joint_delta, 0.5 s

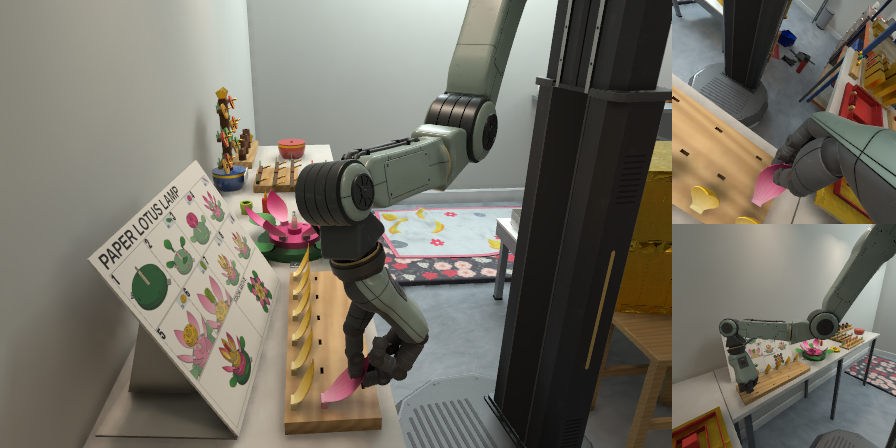R joints -43 23 72 14 -106 -128, 430 348 79, 33 -5 -94, -94 11 -33, 0, tips 19 47 148, 31 62 150, 9 63 150, -14 49 76. Torso joints 734. Base. Camera 572 877 517, -18 -91 -38, -98 20 0

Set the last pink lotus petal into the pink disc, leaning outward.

R501490554502462529500t501508498i499496499m500497498r500501495 B500500500
